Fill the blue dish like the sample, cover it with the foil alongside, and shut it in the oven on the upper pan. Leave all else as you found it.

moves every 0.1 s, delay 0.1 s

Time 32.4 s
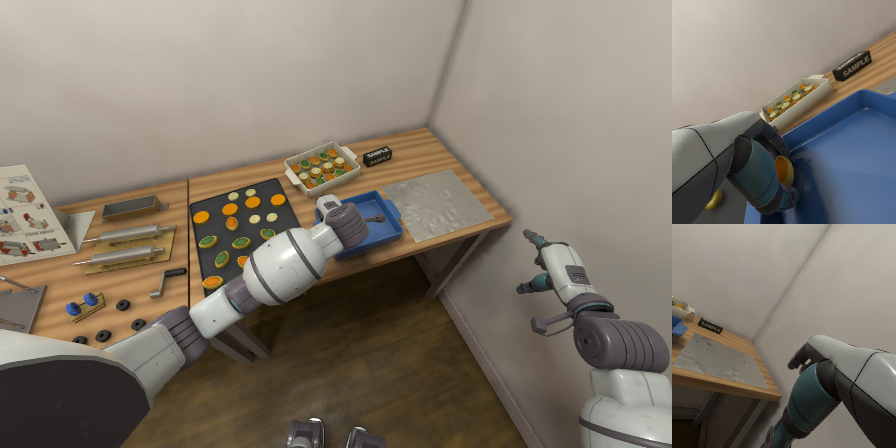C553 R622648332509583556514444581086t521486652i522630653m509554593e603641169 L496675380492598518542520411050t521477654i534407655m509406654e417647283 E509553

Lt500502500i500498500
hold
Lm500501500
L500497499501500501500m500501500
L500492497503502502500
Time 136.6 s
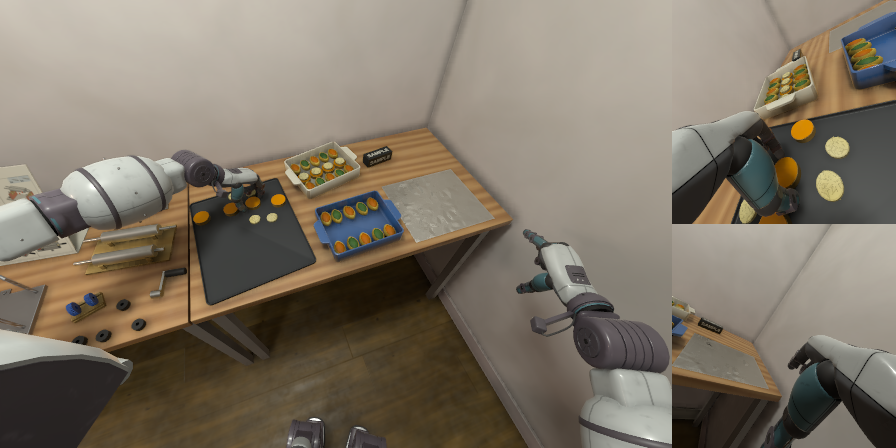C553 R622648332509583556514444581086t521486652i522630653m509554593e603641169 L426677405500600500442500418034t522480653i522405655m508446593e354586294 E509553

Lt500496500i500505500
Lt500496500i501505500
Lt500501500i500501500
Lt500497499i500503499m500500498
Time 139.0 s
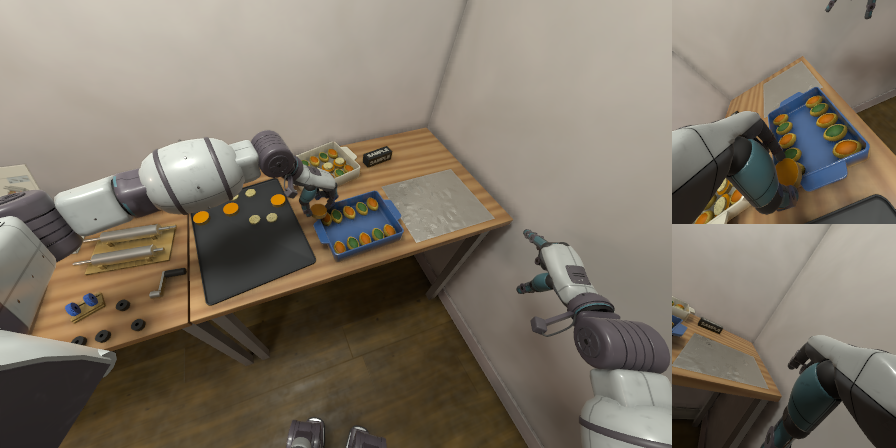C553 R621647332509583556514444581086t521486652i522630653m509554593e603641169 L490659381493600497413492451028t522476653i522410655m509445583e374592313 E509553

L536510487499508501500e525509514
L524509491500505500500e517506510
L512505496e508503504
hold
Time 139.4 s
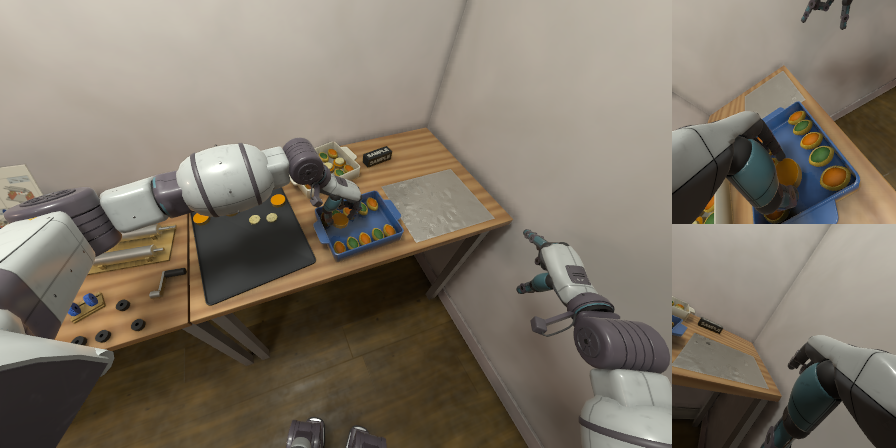C553 R621647332509583556514444581086t521486652i522630653m509554593e602641169 L506662375491600496408490462028t522476653i522410655m509445583e384596320 E509553

L500499500500500500500
hold
hold
L500510501
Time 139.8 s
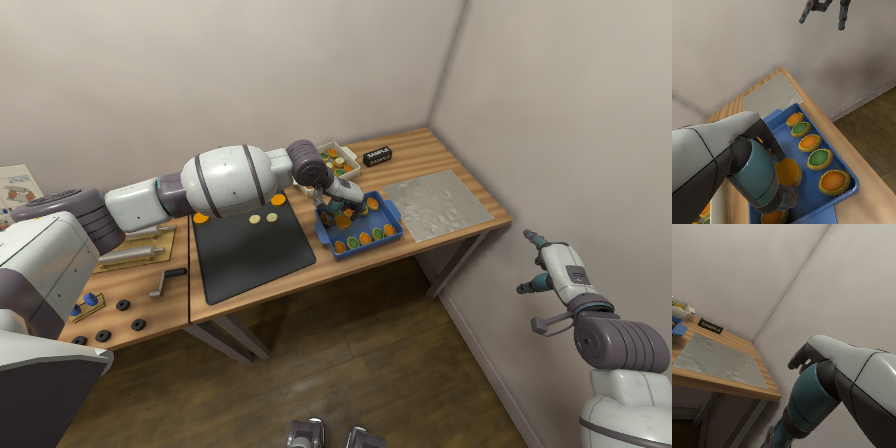C553 R622648332509583556514444581086t521486652i522630653m509554593e603641169 L507663374491599496408490462028t522476653i522410655m509445583e386597320 E509553

L500519501
L500524501
L500520502
L500518500
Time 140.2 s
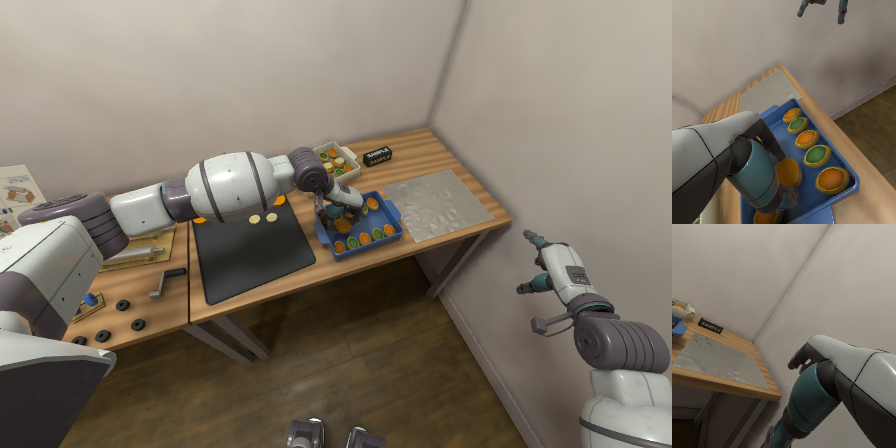C553 R622648332509583556514444581086t521486652i522630653m509554593e603641169 L507669375491599496408490462028t522476653i522410655m509445583e387599319 E509553

L500515500
L500508500
L500503500
hold
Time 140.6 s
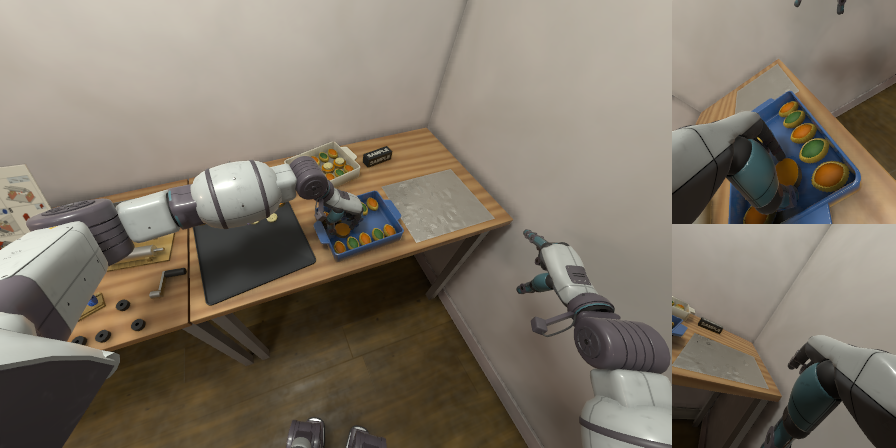C553 R622647332509583556514444581086t521486652i522630653m509554593e603641169 L507675375491599496408490462028t522476653i522410655m509445583e388602318 E509553

hold
Lt500498500i500502500
Lt501500500i500501500
Lt500501500i500499500
hold
Lt500501500i500499500
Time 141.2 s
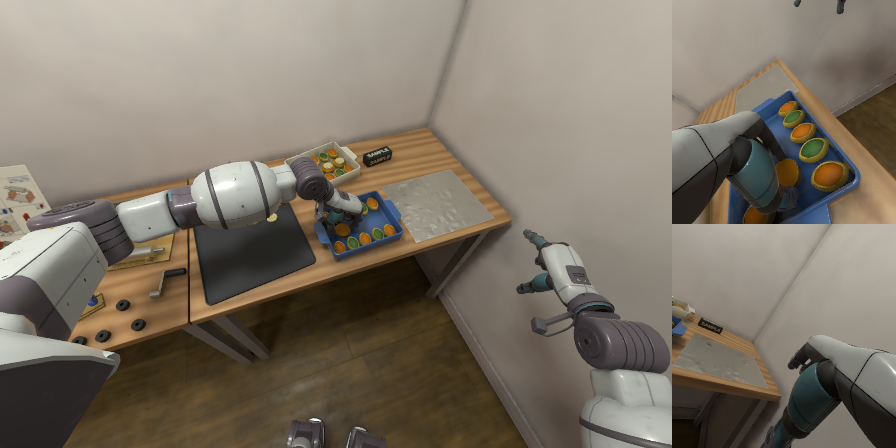C553 R622647332509583556514444581086t521486652i522630653m509554593e603641169 L507675375491600496408490462030t522477653i522409655m509445583e388602318 E509553

Lt500502500i500499500
Lt500503500i500497500
Lt500502500i500496500m500500504
Lt499500500i500498500m500501507
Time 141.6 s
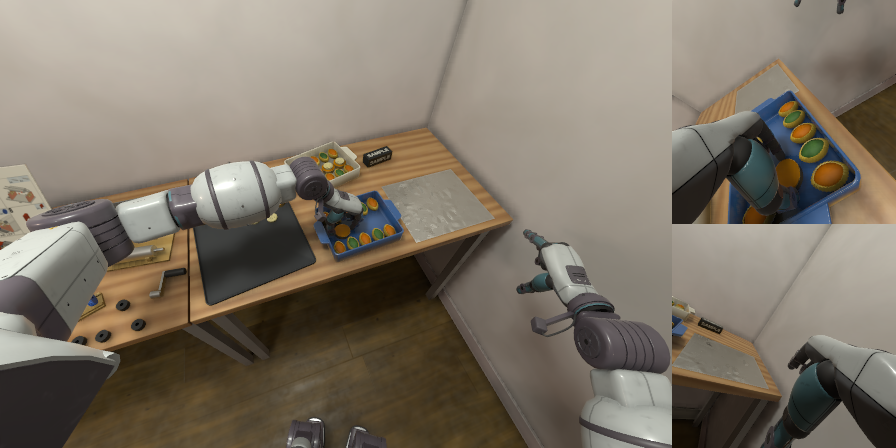C553 R622647332509583556514444581086t521486652i522630653m509554593e603641169 L507675375491600496408490462032t522479653i522407655m509445583e388602318 E509553

Lm500500507
L502499500498500504500m500500505
L504497501496500511500m500500503
L505494502494500516500m500500502
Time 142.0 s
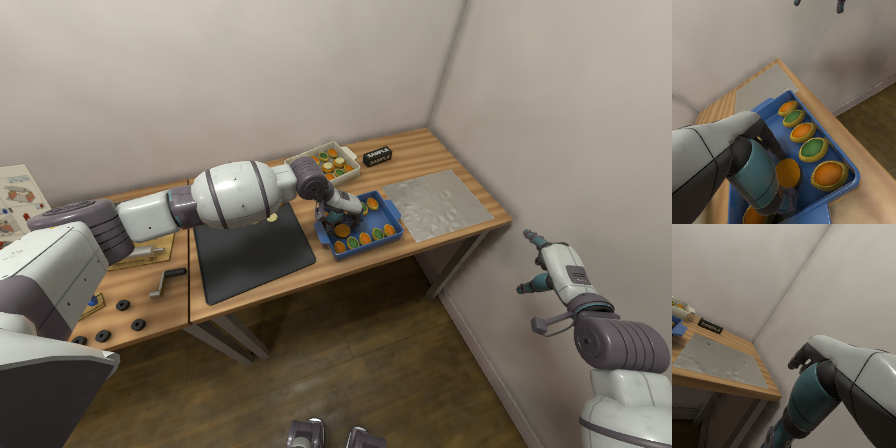C553 R622647332509583556514444581086t521486652i522630653m509554593e603641169 L507675375489599495408488462033t521479653i522405655m509446591e389602319 E509553

L503494502493500518500
L500495500492500518500
L497495499493500519500
L495495498493500519500
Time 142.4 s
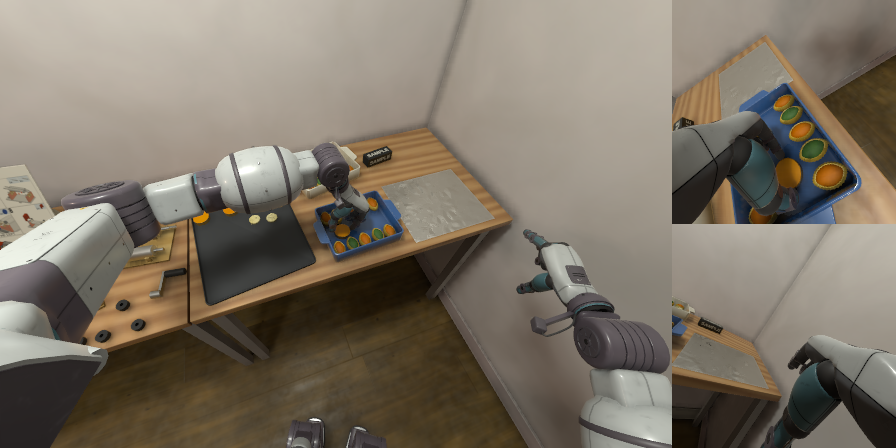C553 R621648332509583556514444581086t521486652i522630653m509554593e602641169 L507673375466593486414464465033t521479653i522405655m509446592e400598328 E509553

L494496497493500519500e530487519
L494497497494501515500
L494497498
L495492498
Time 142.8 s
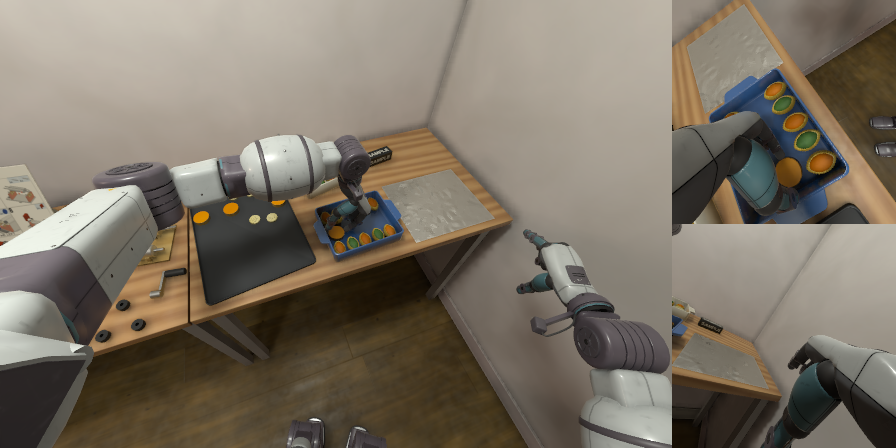C553 R621648332509583556514444581086t521486652i522630653m509554593e602641169 L504671373445580478426441470033t521479653i522405655m509446592e411594335 E509553

L496481499
L494471503501500499500
L486468509501500496500
L474474516502500492500
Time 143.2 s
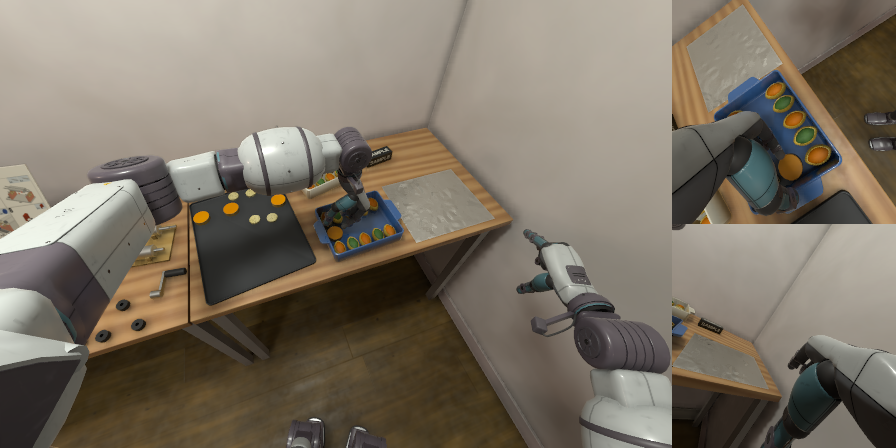C553 R622647332509583556514444581086t521486652i522630653m509554593e603641169 L502664373444580478426440470033t521479653i522405655m509446592e410591336 E509553

L460487523504500489500e454490483
L451498527505500487500e449493477
L449501528505500485500e449495473
L450501529505501485500
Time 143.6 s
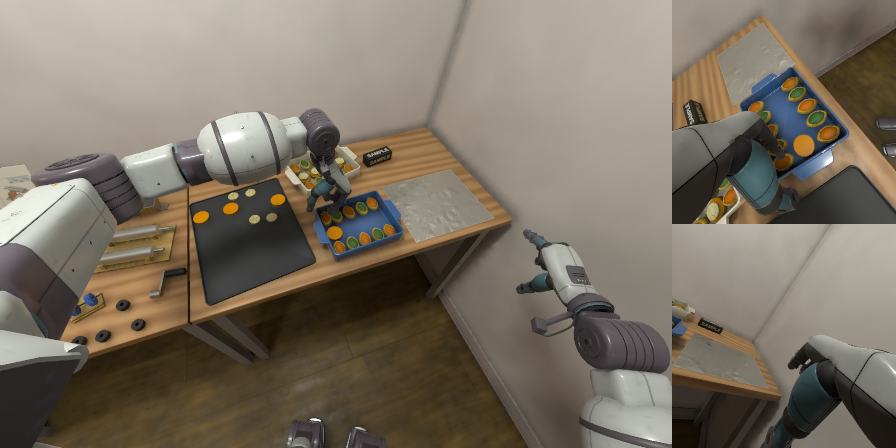C553 R622648332509583556514444581086t521486652i522630653m509554593e603641169 L488658382456588483418452468033t521479653i522405655m509446592e392586330 E509553

L451500529506501485500
L451503528506500485500
L450505528506500485500
L452510527506501486500
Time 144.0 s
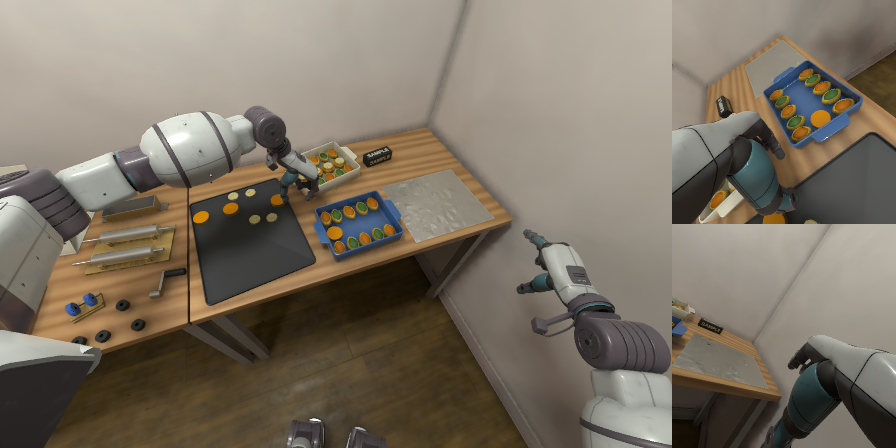C553 R621647332509583556514444581086t521486652i522630653m509554593e603641169 L468658394476597490410474465033t521479653i522405655m509446592e375586318 E509553

L455516526505501486500e482504479
L463520521504500488500
L473517516504500491500
L485512508503500495500
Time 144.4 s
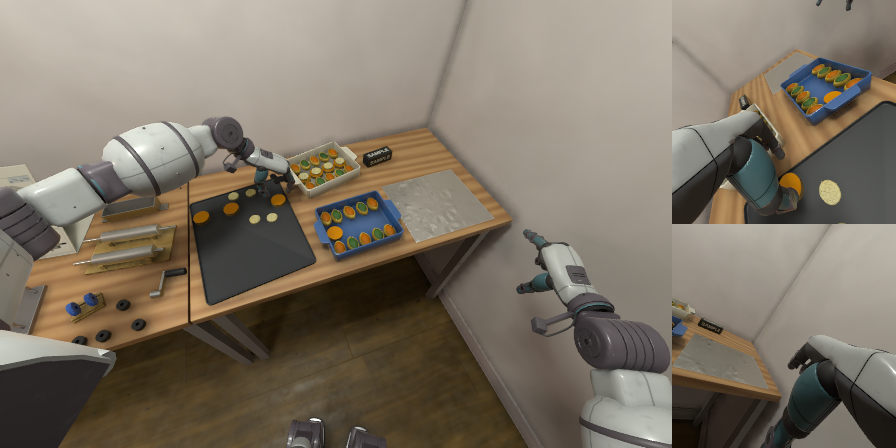C553 R622647332509583556514444581086t521486652i522630653m509554593e603641169 L450664405495600497407495465033t521479653i522405655m509446592e367587309 E509553

hold
L500500501
L501500500500500500500
hold
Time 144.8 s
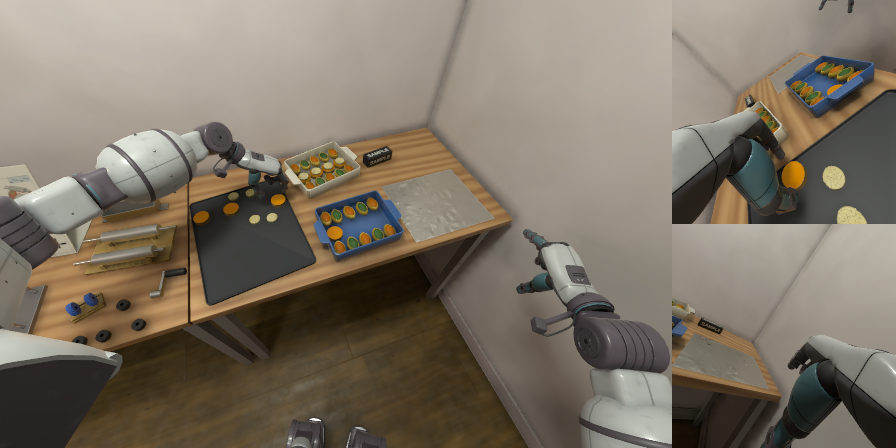C553 R622647332509583556514444581086t521486652i522630653m509554593e603641169 L446667408500600500406500465033t521479653i522405655m509446592e366589307 E509553

hold
L505506502t500503500i499497500
L509513503t500504500i499496500
L509517502i500496500
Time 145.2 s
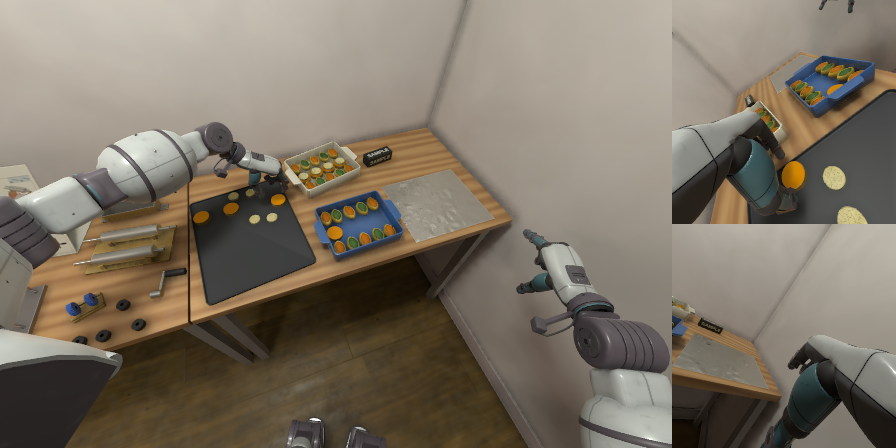C553 R622647332509583556514444581086t521486652i522630653m509554593e603641169 L446668408500600500406500465034t521480653i522405655m509446592e367590307 E509553

L504516501
L501516500
L500515500
L499509500
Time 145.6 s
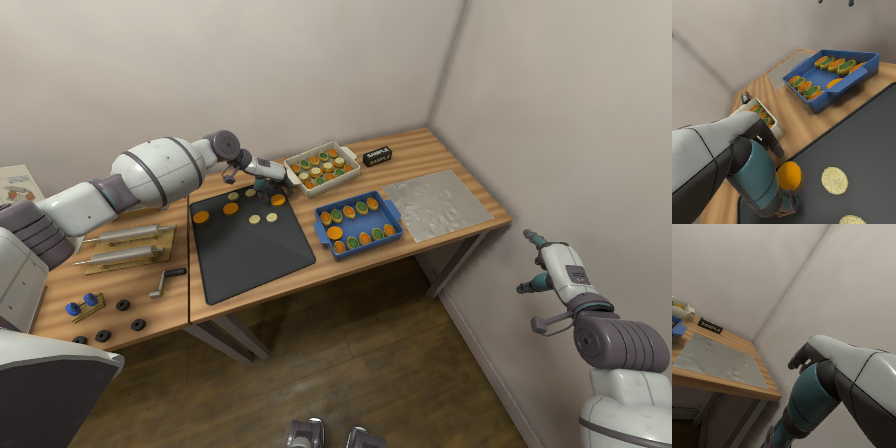C553 R622648332509583556514444581086t521486652i522630653m509554593e603641169 L449675408500600500406500465039t521483653i521401655m509446593e370594308 E509553

hold
hold
hold
Lt501497500i500502500
Lt501494500i500505500
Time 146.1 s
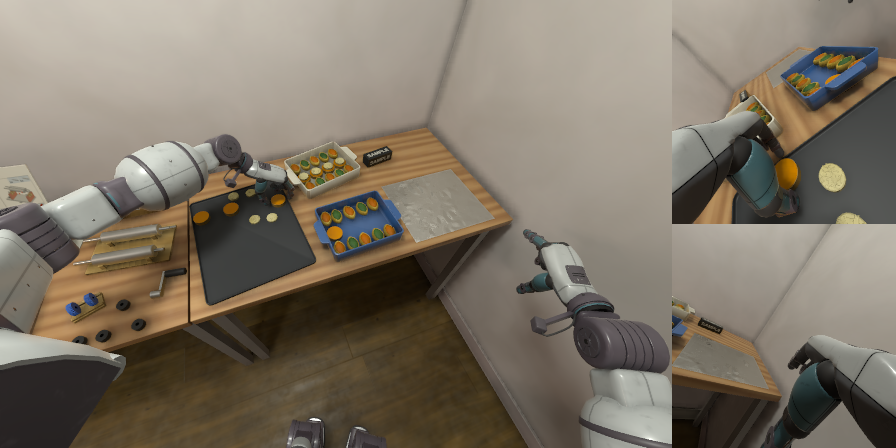C553 R622648332509583556514444581086t521486652i522630653m509554593e603641169 L449677408500600500406500465039t521483653i521401655m509446593e370595308 E509553

Lt500494500
Li500506500
Lt500496500i500500499
hold
